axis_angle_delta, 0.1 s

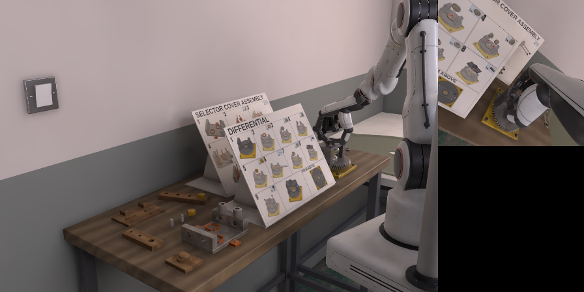R 573 -290 973, 9 2 -100, 97 24 9, 0, tips 25 51 154, 26 80 157, 9 64 88, -15 61 79, -31 59 72. Base. Camera -458 970 1457, 77 -57 -29, -60 -80 -2

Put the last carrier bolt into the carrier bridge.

position: 0.0 0.1 -0.3; gripper: 0.0; thumb: 0.1 0.4 -0.1; index: 0.1 -0.5 -0.2; middle: 0.0 -0.1 0.0; ring: 0.0 0.0 -0.1; little: 0.1 0.0 0.1
base: 0.0 0.0 0.0
